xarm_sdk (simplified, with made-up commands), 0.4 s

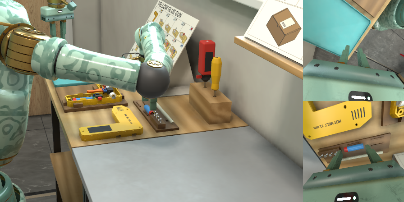R 513 -217 48, 0 0 -100, 31 95 0, 70. L 443 259 158, 0 1 -100, -100 1 0, 25. Base. Camera -347 -1388 616, 56 75 -36, 81 -59 2
right.set_servo_cartesian([513.3, -217.0, 48.1, 179.9, 0.1, 161.7])
right.set_gripper_position(544)
left.set_servo_cartesian([442.7, 259.4, 157.9, -179.8, 0.4, -90.6])
left.set_gripper_position(196)
base.move(0.0, 0.0, 0.0)

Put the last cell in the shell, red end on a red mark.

right.set_servo_cartesian([514.5, -217.3, 36.9, 179.9, 0.1, 161.8])
base.move(0.0, 0.1, 0.0)
